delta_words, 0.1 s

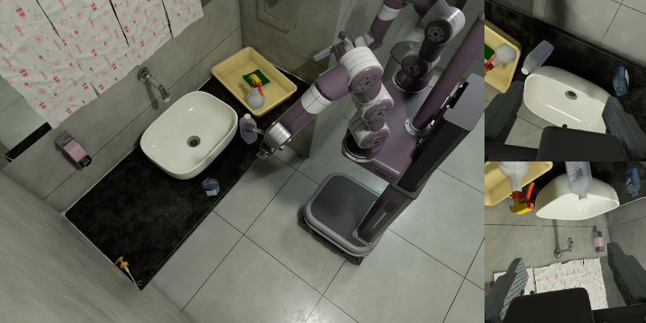R 264 1074 1056, -86 50 -9, 12 2 -99, 94. L 31 1032 656, -14 90 41, -53 28 -80, 94. Camera 1442, -5 87 49, 100 6 0

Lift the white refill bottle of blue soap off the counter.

R left 1 down 23 L down 22
